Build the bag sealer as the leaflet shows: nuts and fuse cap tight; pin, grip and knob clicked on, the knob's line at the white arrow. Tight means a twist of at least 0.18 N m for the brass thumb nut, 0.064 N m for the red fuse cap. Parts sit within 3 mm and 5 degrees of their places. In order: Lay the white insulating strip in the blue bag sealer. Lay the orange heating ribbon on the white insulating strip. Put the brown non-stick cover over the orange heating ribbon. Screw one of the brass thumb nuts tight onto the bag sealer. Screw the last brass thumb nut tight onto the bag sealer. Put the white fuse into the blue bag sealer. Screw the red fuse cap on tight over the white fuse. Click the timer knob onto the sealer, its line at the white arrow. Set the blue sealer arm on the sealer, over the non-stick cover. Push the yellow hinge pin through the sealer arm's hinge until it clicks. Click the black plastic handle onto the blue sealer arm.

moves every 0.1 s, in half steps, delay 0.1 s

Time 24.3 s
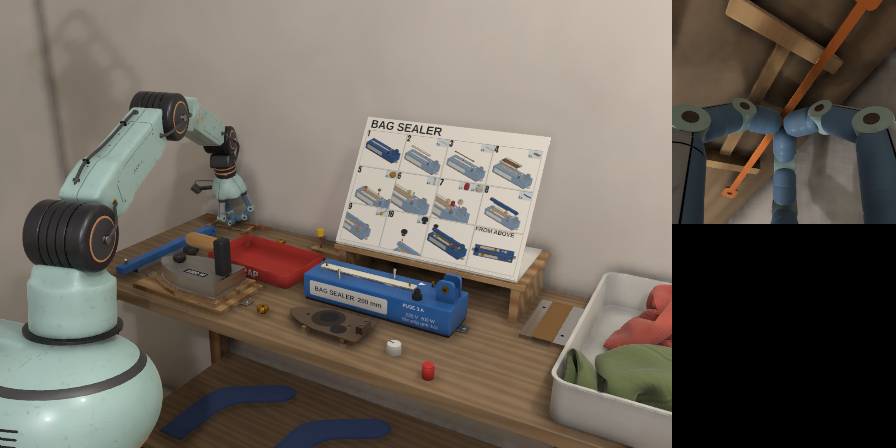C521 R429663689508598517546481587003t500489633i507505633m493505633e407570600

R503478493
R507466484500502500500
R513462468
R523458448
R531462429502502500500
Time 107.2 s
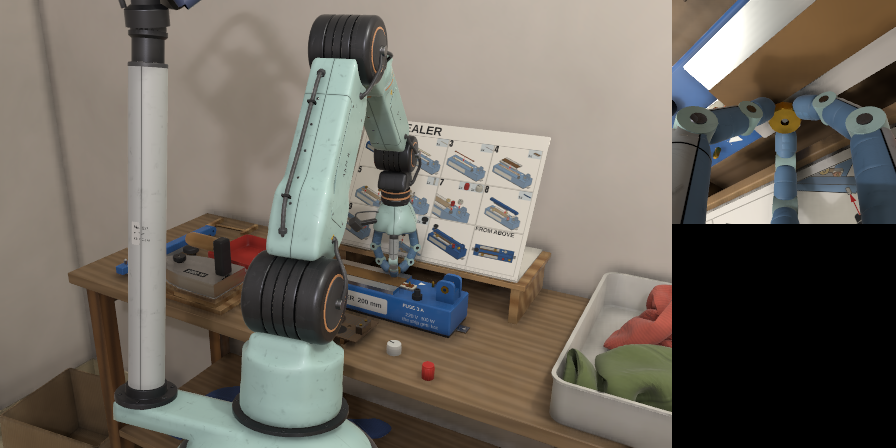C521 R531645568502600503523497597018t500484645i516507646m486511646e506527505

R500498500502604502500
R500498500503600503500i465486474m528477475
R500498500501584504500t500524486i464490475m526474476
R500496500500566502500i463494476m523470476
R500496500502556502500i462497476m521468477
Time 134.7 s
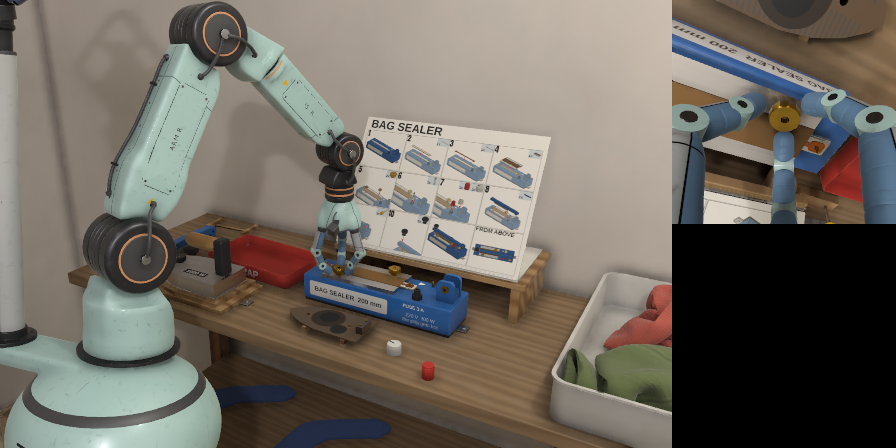C521 R502643568500600500415500553031t500476647i520512647m480512646e448523532

R500500500500390500500
R500498502502402500500
R500498502502422500500
R500500500500450500500
hold
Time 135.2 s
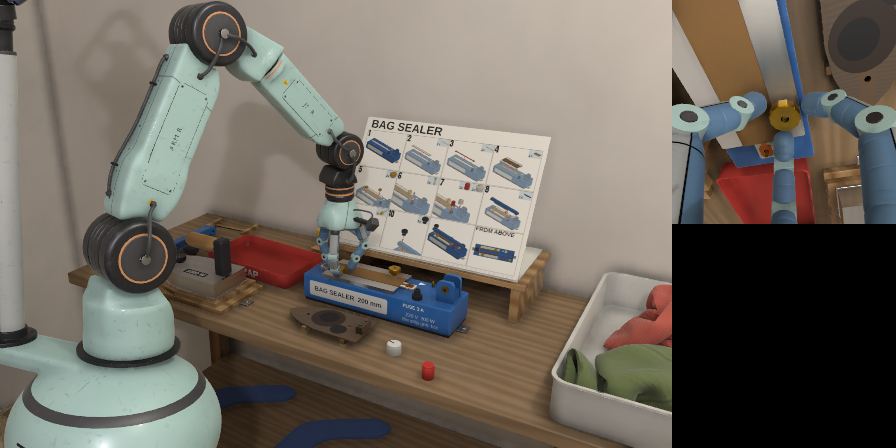C521 R503643568500600500405500468031t500476647i520512647m480512646e448523532

hold
R500500500500502500500t500502500i498498500m502499500
R500500500500504500500t500505500i496497500m504498500
R500500500500508500500i496497500
R500500500500512500500t500505500i495497500m504498500
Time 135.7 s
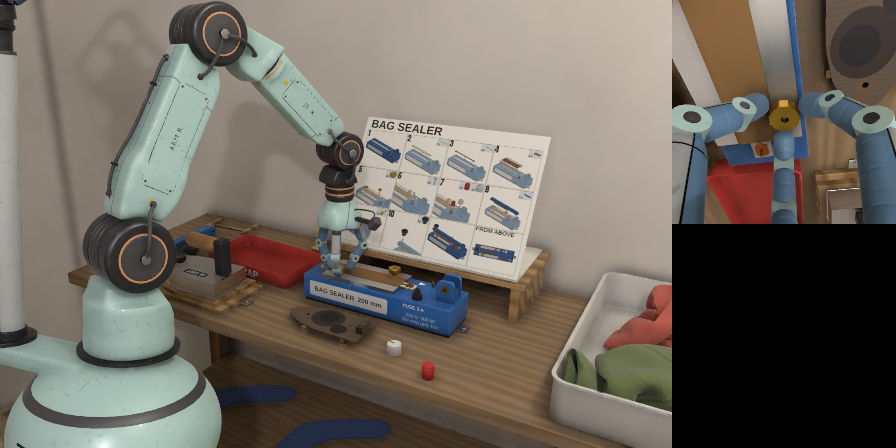C521 R503643568500600500406500466026t500479647i518511647m481511646e448523532

R500500500500522500500t500505500i495497500m499500500
R500500500500536500500t500505500i499500500
R500500498500568500500t500503499i495498498m505497498
R500502498500596500500t500505497i490496495m510494496
R498502498500608500500t500505497i489495495
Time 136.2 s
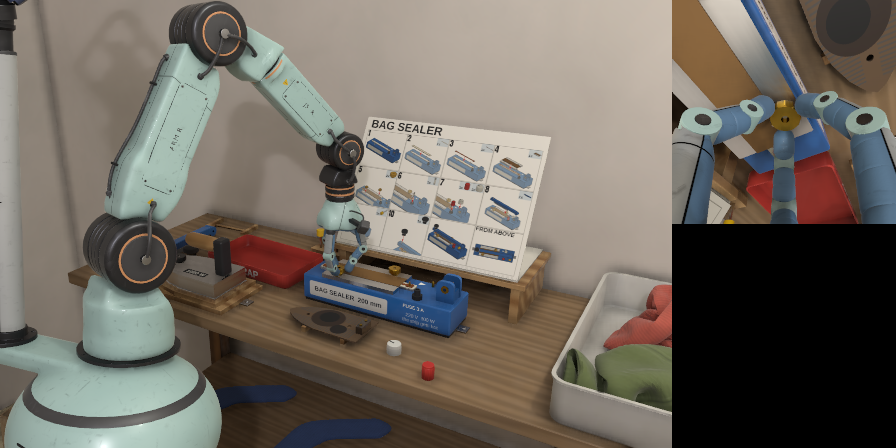C521 R503643568500600500400500507022t500483647i517509647m482511647e448523532

R498500500500612500500t500507496i489495494m510494495
R498500500500612500500t500508496i488495494m511494495
R498500500498610500500t500509495i486494493m512493494
R498500502498610500500t500510495i485494492m513493493
R500500502500612500500
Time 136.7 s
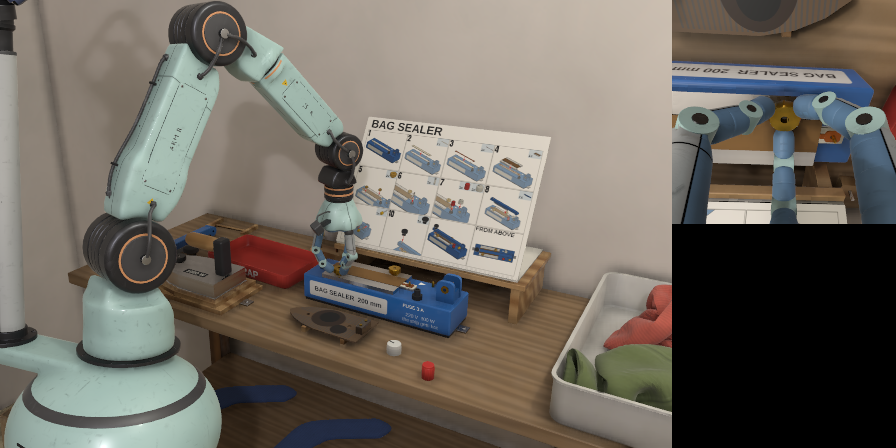C521 R502643568500600500457500590020t500483646i516508646m483510646e448523532

R500498502500612500500m513493494
R500498502500612500500i486494493
R500500502500610500500
R500500502500610500500
R500500502500612500500
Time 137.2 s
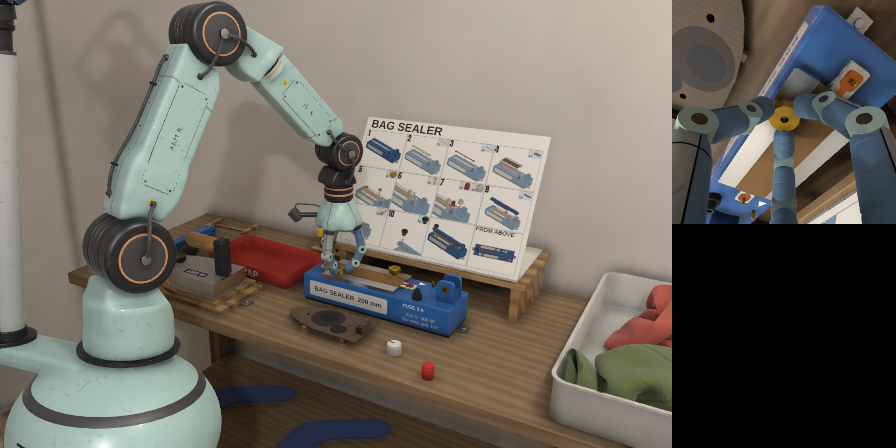C521 R502643568500600500557500582020t500483646i516508646m483510646e448523532

R500500502500612498500
R502500502500612498500
R502500502500610500500
R502500502500612500500
R502500502500612500500
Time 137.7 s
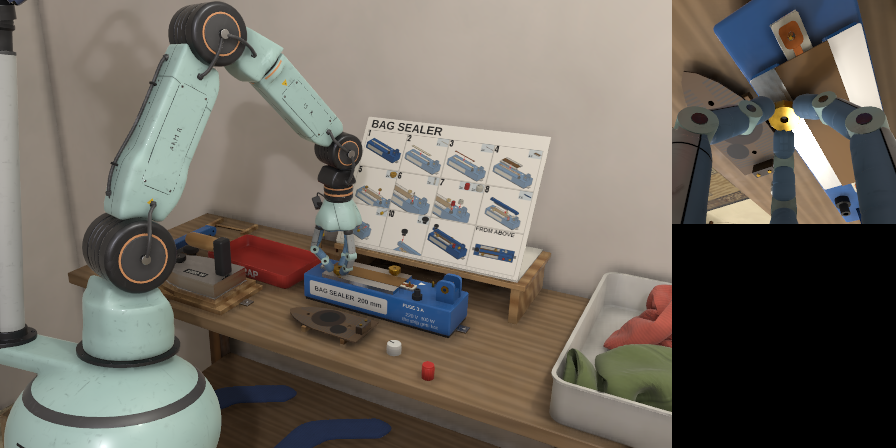C521 R502643569500600500600500491020t500483646i516508646m483510646e448523532

R502500502500610500500
R504500499500610500500
R504500499500612500500
R502500500500612500500
R502500500500612500500
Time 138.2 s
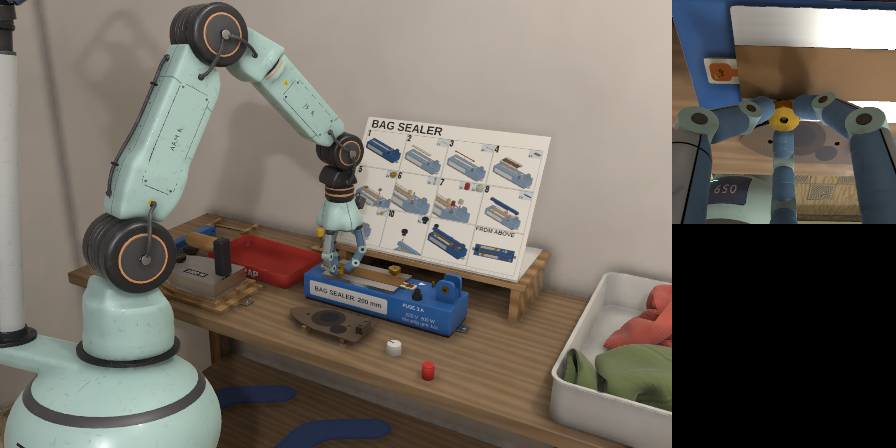C521 R502643569500600500532500405020t500483646i515508646m483509646e449523533

R502500498500612500500
R502500498500612500500
R502500498498606500500
R502500498498588500500
R500500500500562498500
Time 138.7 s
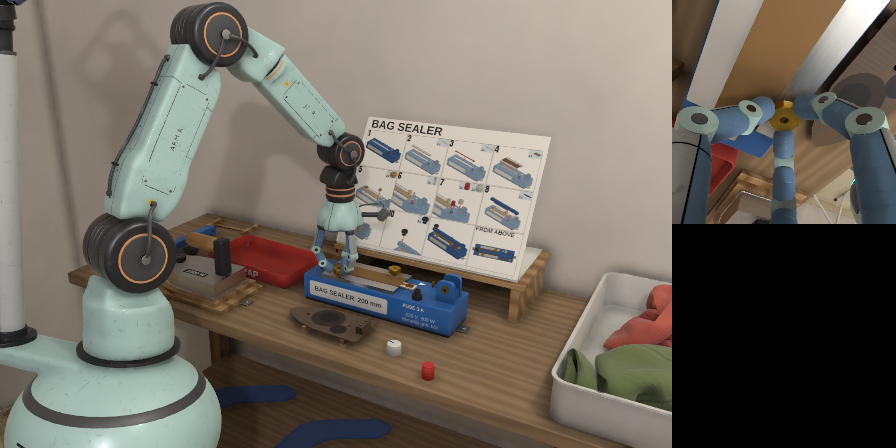C521 R503643568499600500444500417020t500483646i515508646m483510646e449523533

R500500500500532498500
R500500500500510500500
hold
hold
R500500500500498500500t500505498i493497497m507496497
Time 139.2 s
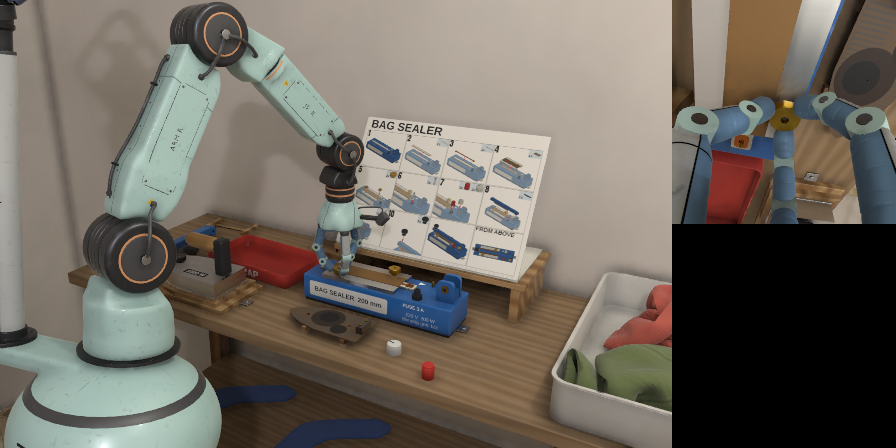C521 R503643568500600500428500430020t500483646i515508646m483510646e449523532

R500500500500494500500t500501500i499500500m501500500
R500500500500486500500t500498500i502501500m498501500
R500500500500472500500t500496500i503502500m496502500
R500500500500438500500
R500500500500406500500t500497500i502501500
